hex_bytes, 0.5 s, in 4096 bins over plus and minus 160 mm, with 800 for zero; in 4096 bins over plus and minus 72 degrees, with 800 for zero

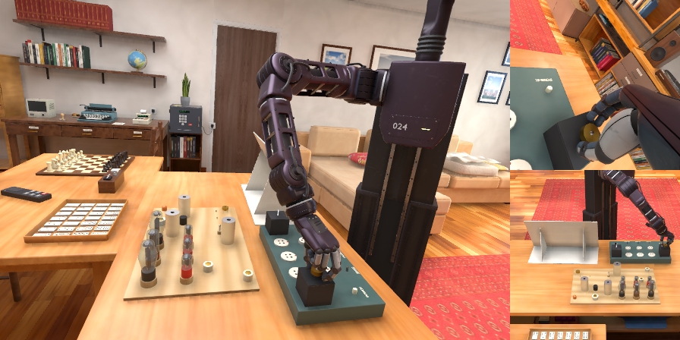R 162 347 493, 0 100 -1, 71 -1 -71, 29, tips 13 18 105, 20 60 105, 5 60 105, -8 34 55, -18 33 50. Base. Camera 1259, 2 28 96, 100 -8 0

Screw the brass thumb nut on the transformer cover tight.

8057F080380180D346BE47F381A8008007AC80180179B803800800800800800800800800800
